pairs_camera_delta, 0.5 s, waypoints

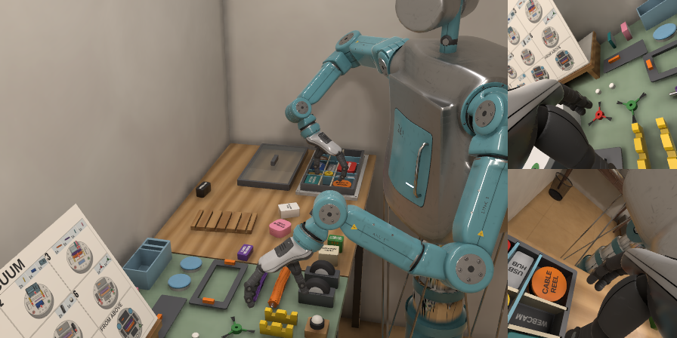R 237 14 1836, 3 91 41, 82 21 -53, 67, tips 15 6 124, 24 88 125, 7 88 125. L 50 262 1223, 3 90 43, 98 -12 18, 96, tips 15 12 123, 21 -106 124, 4 -106 125. Base. Camera 1668, -3 -90 -43

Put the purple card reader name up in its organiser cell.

R: position x=-112 y=+63 z=-124 rotation rx=+1.5 ry=+29.3 rz=+13.8 grip=+1 thumb thumb_x=+0 thumb_y=+0 thumb_z=+0 index index_x=+0 index_y=+0 index_z=+0 middle middle_x=+0 middle_y=+0 middle_z=+0 | L: position x=+0 y=+0 z=+0 | base forward=+0 left=+0 turn_left=+0.0
